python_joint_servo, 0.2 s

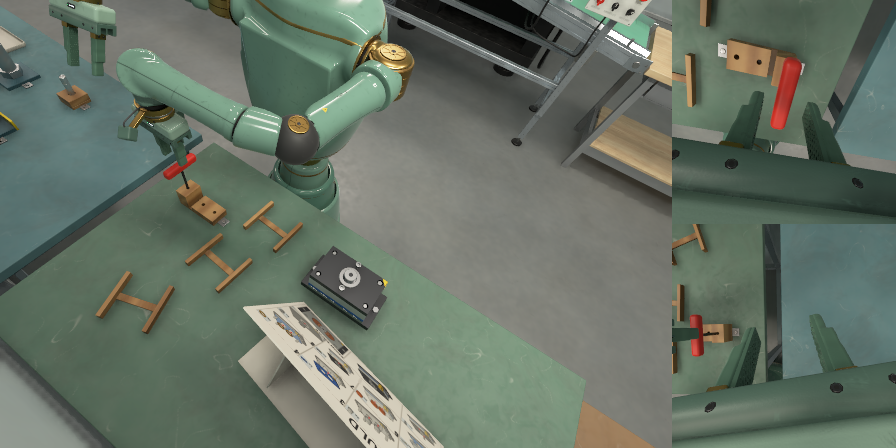R joints 102 64 -65 123 -132 116 9, 465 -273 311, 46 8 -88, 18 -98 0, 51. L joints 96 -1 -79 78 -137 124 34, 463 -64 185, -1 0 -100, -1 -100 0, 41. Torso joints 322. Base. Camera 772 482 798, -52 -20 -83, -54 83 14
right.servo_j([1.775, 1.121, -1.130, 2.152, -2.311, 2.030, 0.151])
right.gripper.move(0.051)
left.servo_j([1.667, -0.011, -1.385, 1.368, -2.393, 2.170, 0.601])
left.gripper.move(0.041)
torso.move(0.322)
base.move(0.000, 0.000, 0.000)

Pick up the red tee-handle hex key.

left.servo_j([1.650, -0.012, -1.392, 1.372, -2.404, 2.155, 0.615])
